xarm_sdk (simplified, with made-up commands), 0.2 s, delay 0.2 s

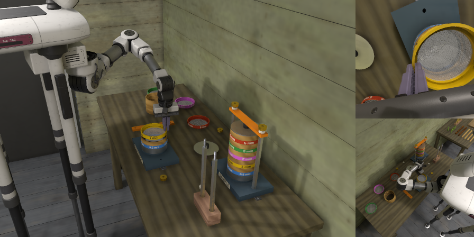R 547 -157 891, 0 0 -100, -95 30 0, 3. Base. Camera -88 -1309 1673, 45 75 -49, 85 -52 0
arm.set_servo_cartesian([547.4, -157.0, 891.4, -180.0, 0.1, -107.6])
arm.set_gripper_position(25)
base.move(0.0, 0.0, 0.0)

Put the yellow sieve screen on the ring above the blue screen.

arm.set_servo_cartesian([548.0, -154.8, 881.7, -180.0, 0.1, -107.6])
arm.set_gripper_position(0)
base.move(-0.2, 0.3, 0.0)
